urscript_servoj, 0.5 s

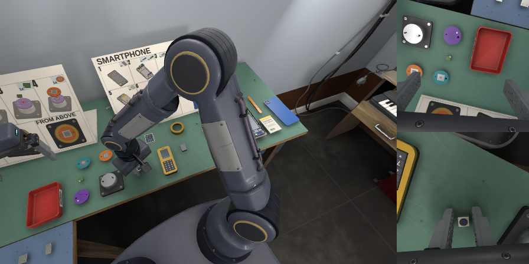R joints -34 43 0 108 -24 44 32, 379 7 15, 0 0 -100, -37 93 0, 23. L joints -19 11 -12 95 -18 77 11, 420 240 212, 0 0 -100, 0 100 0, 110. Torso joints 454. Base. Camera 35 -35 638, 50 -29 -82, -50 -87 0
servoj([-0.5974, 0.7419, -0.0044, 1.8812, -0.4211, 0.7663, 0.5527]) # right
rq_move(201) # right
servoj([-0.3232, 0.1868, -0.2141, 1.6592, -0.3169, 1.3517, 0.1894]) # left
rq_move(0) # left
set_torso([0.454])
set_base([0.000, 0.000, 0.0000])

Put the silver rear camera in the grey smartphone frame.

servoj([-0.5966, 0.7370, -0.0021, 1.8812, -0.4192, 0.7682, 0.5508]) # right
rq_move(228) # right
